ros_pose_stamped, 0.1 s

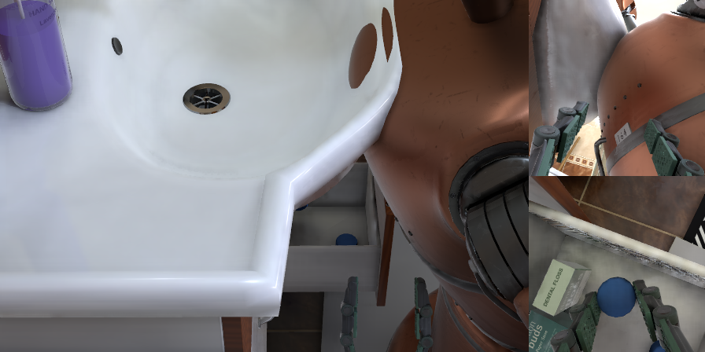R 400 -397 234, 17 -21 -96, -80 -60 -2, 42. L 298 137 598, 0 -57 82, -100 6 4, 70. Camera 418 819 1476, 3 -71 -70, -100 -1 -3
right_pose: {position: {x: 0.3996, y: -0.3967, z: 0.2340}, orientation: {x: 0.885, y: -0.446, z: 0.125, w: 0.053}}
right_gripper: {position: 0.0423}
left_pose: {position: {x: 0.2980, y: 0.1374, z: 0.5981}, orientation: {x: 0.219, y: -0.204, z: 0.650, w: 0.699}}
left_gripper: {position: 0.0705}

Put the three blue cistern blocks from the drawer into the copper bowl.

right_pose: {position: {x: 0.4032, y: -0.4030, z: 0.2856}, orientation: {x: 0.904, y: -0.399, z: 0.145, w: 0.056}}
right_gripper: {position: 0.0337}
left_pose: {position: {x: 0.2978, y: 0.1372, z: 0.5983}, orientation: {x: 0.219, y: -0.205, z: 0.650, w: 0.698}}
